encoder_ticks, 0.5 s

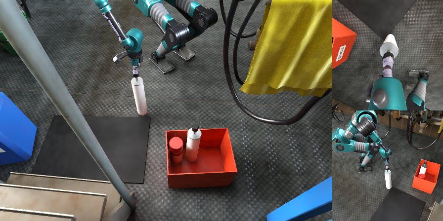R joints 57 110 -67 117 -118 32 113, 267 -452 359, 7 -17 -98, -98 -20 -3, 0. Torso joints 8. Camera 988 -815 1155, -46 35 -82, 63 78 -3
2701,3295,1280,3383,708,2414,3339,0,8

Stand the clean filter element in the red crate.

2731,3266,1526,3391,877,2640,3149,0,8
